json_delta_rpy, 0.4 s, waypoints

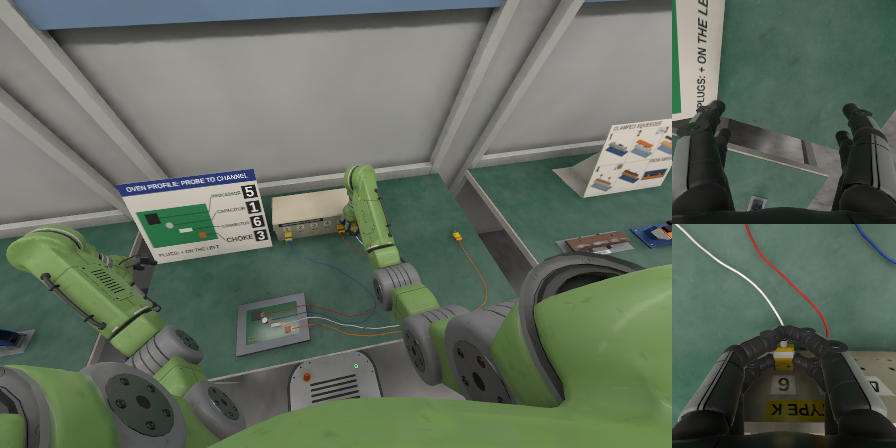R 552 -169 58, -2 0 -100, -3 100 0, 0, tips 19 -3 147, 18 7 147, -18 16 146, -18 -18 146. L 419 477 136, 5 -3 -100, -96 -27 -4, 126, tips 18 74 147, 18 -74 147, -18 -74 147, -18 74 147. Base. Head -11 55. Camera 104 -12 765, 56 -11 -82, -18 -98 0

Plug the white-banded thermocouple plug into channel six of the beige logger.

{"right": {"position": {"x": 1.1, "y": -0.1, "z": 1.3}, "rotation": {"roll": 0.0, "pitch": -0.2, "yaw": 0.0}, "grip": 0.23, "thumb": {"thumb_x": 0.0, "thumb_y": -20.2, "thumb_z": 0.2}, "index": {"index_x": 0.0, "index_y": 15.0, "index_z": 0.0}, "middle": {"middle_x": 0.0, "middle_y": 8.3, "middle_z": 1.3}, "ring": {"ring_x": 0.0, "ring_y": -5.3, "ring_z": 1.2}}, "left": {"position": {"x": 0.2, "y": -0.1, "z": -0.1}, "rotation": {"roll": 0.0, "pitch": -0.1, "yaw": 0.0}}, "base": {"forward": -0.1, "left": 0.1, "turn_left": 0.0}}
